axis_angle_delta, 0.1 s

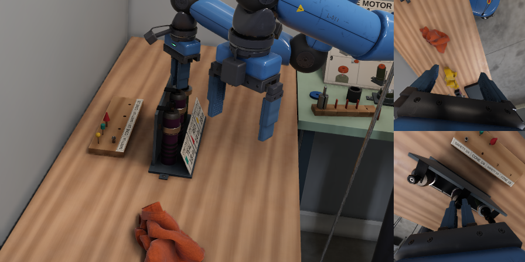R 262 -572 185, 0 0 -100, -22 -98 0, 15. L 625 -121 397, 0 0 -100, 0 100 0, 94. Base. Camera 1371 385 881, -68 -54 -50, -66 75 8

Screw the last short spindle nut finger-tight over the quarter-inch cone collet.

right position: 0.1 0.0 0.0; rotation: 0.00 0.00 -1.00 26.4; gripper: 0.9
left position: 0.0 0.0 0.0
base: 0.0 0.0 0.0
